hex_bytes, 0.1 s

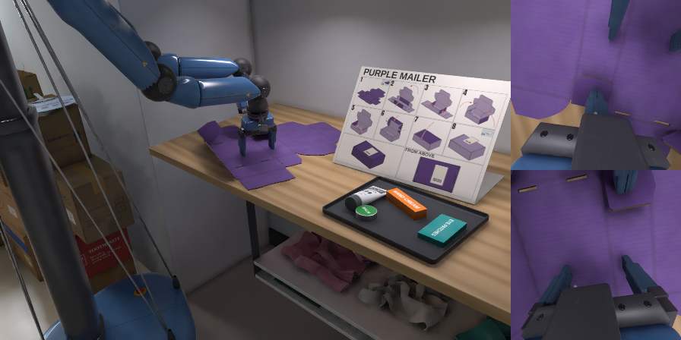R -43 542 1321, -10 97 24, 93 0 38, 94. L -35 526 1455, 19 96 -18, -92 11 -39, 0. Base. Camera 559, -4 43 90, 100 9 0

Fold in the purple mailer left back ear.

80080080080080080000080580281B800800800F25800800800
